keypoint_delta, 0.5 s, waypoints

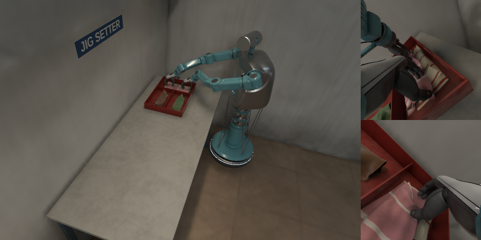R -26 1263 1951, 0 100 -1, -96 0 29, 43, tips 15 18 124, 21 76 126, 4 76 125. L 143 1265 1908, -2 100 0, 94 2 -34, 46, tips 15 -16 124, 21 -77 125, 4 -77 125. Base. Camera 1292, 4 66 75, 100 -6 0

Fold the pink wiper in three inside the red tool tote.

R500494500504500499496500501t500500500i500500500m500500500 L500499499504500500496500503t500500500i500500500m500500500 B500500500
